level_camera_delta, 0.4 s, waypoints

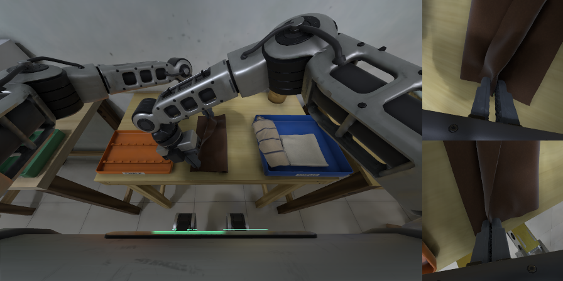R -49 417 192, 42 90 -14, 91 -42 -1, 2. L -6 418 408, 43 90 0, -90 43 0, 9. Base. Head 0 56. Camera 447, 0 83 56, 100 0 0

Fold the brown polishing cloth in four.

R494501499500500500498 L502501500500500500496 B500500500 E499499
